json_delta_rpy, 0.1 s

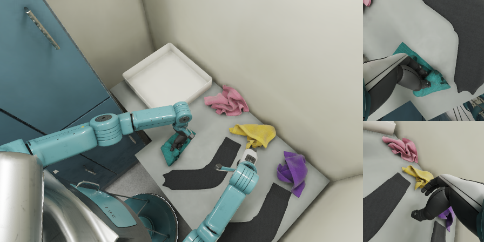R 541 -298 903, 0 0 -100, 100 0 0, 60, tips 15 9 124, 21 84 125, 4 84 125. L 449 -11 842, -78 10 -61, -61 9 79, 2, tips 14 -35 125, 22 -51 126, 4 -52 125. Base. Camera 266 -257 1744, 31 30 -90, 57 -82 -7

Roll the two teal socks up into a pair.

{"left": {"position": {"x": 0.6, "y": -0.3, "z": -0.6}, "rotation": {"roll": 0.2, "pitch": -0.7, "yaw": 0.0}, "grip": 0.00}}
